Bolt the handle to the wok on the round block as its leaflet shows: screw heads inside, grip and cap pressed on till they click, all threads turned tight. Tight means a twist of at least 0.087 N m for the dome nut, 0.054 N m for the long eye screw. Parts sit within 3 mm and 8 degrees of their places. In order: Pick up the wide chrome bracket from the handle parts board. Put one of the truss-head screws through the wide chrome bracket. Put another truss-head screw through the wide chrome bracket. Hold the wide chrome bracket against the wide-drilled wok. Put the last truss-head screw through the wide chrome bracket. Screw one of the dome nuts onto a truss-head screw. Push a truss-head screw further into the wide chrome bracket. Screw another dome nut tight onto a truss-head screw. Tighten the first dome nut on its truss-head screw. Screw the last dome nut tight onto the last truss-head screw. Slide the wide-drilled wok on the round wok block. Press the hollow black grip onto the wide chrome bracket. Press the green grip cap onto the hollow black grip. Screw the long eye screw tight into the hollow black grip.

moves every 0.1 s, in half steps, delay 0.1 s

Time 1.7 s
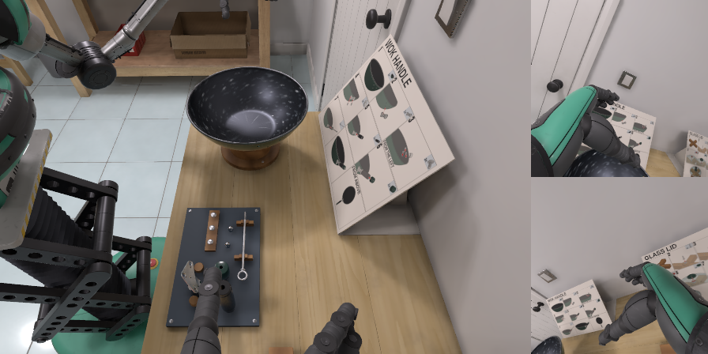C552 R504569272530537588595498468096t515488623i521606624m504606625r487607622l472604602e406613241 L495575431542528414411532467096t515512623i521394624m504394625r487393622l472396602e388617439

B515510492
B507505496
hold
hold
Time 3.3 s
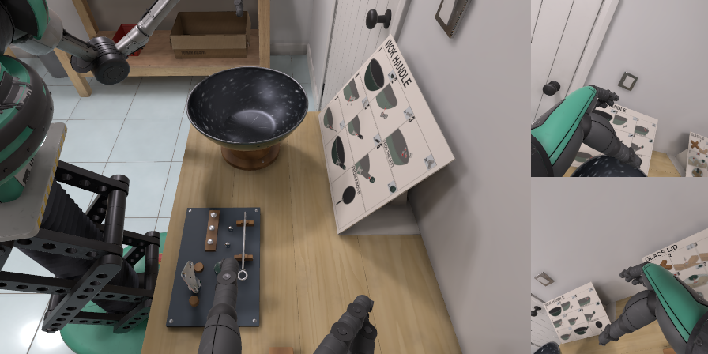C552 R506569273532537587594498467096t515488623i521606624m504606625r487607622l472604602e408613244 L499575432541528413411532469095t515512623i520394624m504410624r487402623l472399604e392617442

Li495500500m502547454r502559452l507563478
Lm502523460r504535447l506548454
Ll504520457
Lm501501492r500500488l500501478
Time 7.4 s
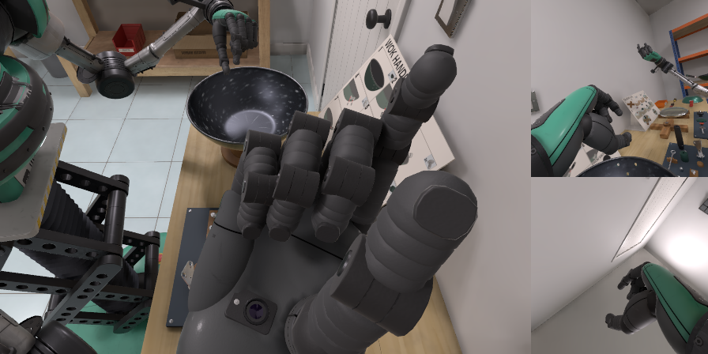C552 R513517265527404500531509595031t515515624i516579625m506544574r490541566l479539559e432617263 L483589390506558419451573548020t515477624i515429625m506456574r490460566l478461560e399621432

R520498482531476518500 L490506474
L496502491503504496500
hold
hold
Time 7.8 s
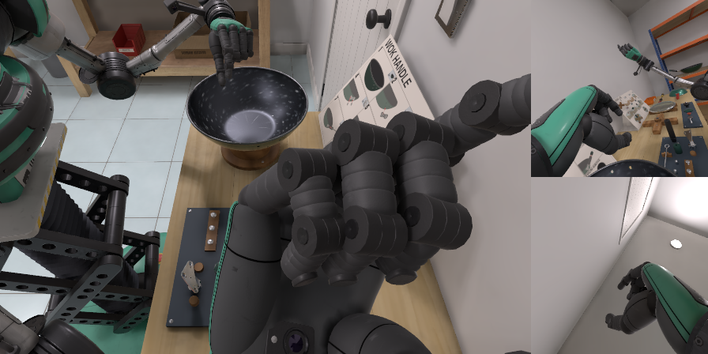C552 R519517260542411484512488599031t515515624i516579625m506544574r490541566l479539559e434616264 L480591385504563422462573557020t515477624i515429625m506456574r490460566l478461560e401621431

hold
R518500487522480514500 L495504480505510493500
R536502474545462529500 L487510460513518485500
R545506469557452535500 L482514449517522481500
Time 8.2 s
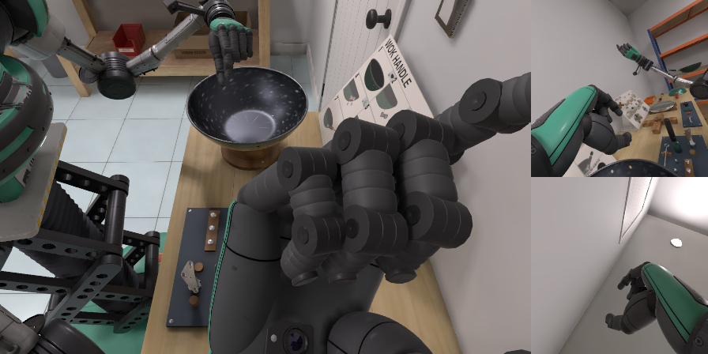C552 R520517259546413482508484598031t515515624i516579625m506544574r490541566l479539559e434616263 L480592384503564423464573559020t515477624i515429625m506456574r490460566l478461560e401621431

R545514474558450534500 L481516451517522481500
R545516478558450532500 L481516451517524481500
R549522481554454534500 L481514451516524481500
R561542471544476545500 L481514451516522481500
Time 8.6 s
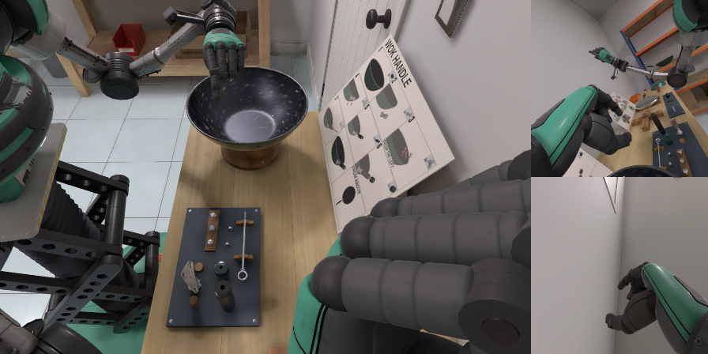C552 R530520253573438472484445582031t515515624i516579625m506544574r490541566l479539559e435614262 L476595374501572431485568572020t515477624i515429625m506456574r490460566l478461560e405620429

R573568463532500558500 L481514451516522481500
R571588455520516566500 L478514450517522481500
R563602452513522569500 L480512450516522479500
R548612452510526571500 L480514450515522480500
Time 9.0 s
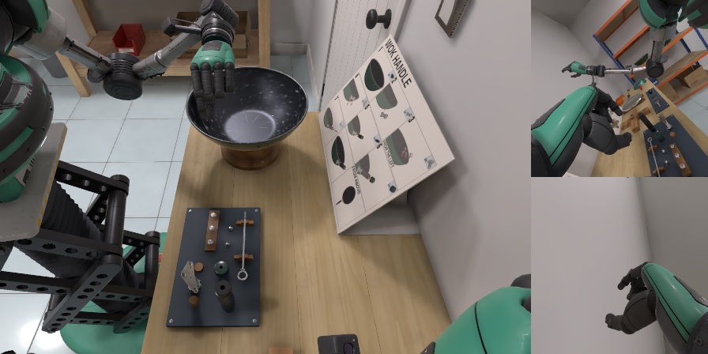C552 R547537245591483463511423562031t515515624i516579625m506544574r490541566l479539559e427605243 L471599362501581441509559580020t515477624i515429625m506456574r490460566l478461560e409619427

R535616457513522569500 L480514450516524481500
R521614483531508560500 L479514452516522481500
R514610511550494549500 L481514451517522481500
R513606532565484542500 L479516452517522481500
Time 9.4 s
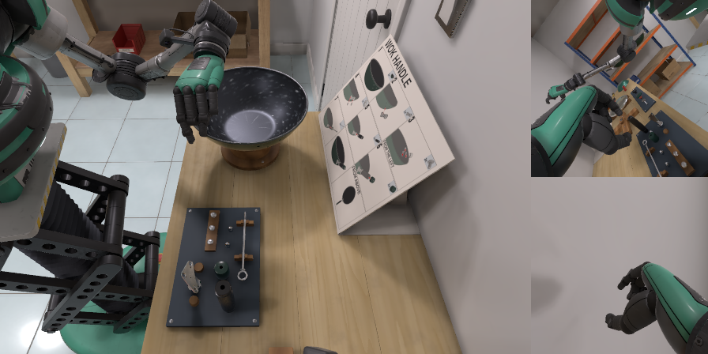C552 R553560238585524454548428550031t515515624i516579625m506544574r490541566l479539559e421589230 L468602354504586449527548583020t515477624i515429625m506456574r490460566l478461560e413618425

R512600539571482537500 L481514451516522481500
R505592547573482536500 L481514451516522481500e526484490
R495586554573484536500 L480514450515524480500e531476501
R488582559574484538500 L478514450515524480500e534470506
